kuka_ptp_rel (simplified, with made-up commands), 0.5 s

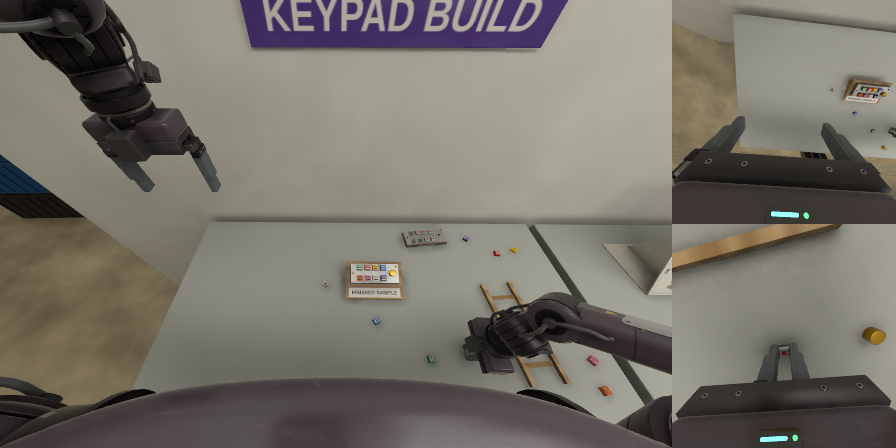R joints 69 91 -118 124 -47 -25 26, 235 -357 16, 0 0 -100, -100 5 0, 15. L joints -17 141 35 108 -78 48 137, 432 275 431, 0 0 -100, 0 -100 0, 110. Torso joints 851. Base. Head 0 51. Camera 130 -1 696, 62 0 -78, 0 -100 0

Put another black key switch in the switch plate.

R: PTP_REL {A1 1.36, A2 2.03, A3 2.15, A4 2.15, A5 -3.94, A6 0.76, A7 0.71}
R: GRIP(0.0)
L: PTP_REL {A1 0.06, A2 -0.05, A3 -0.01, A4 0.06, A5 -0.02, A6 -0.01, A7 0.00}
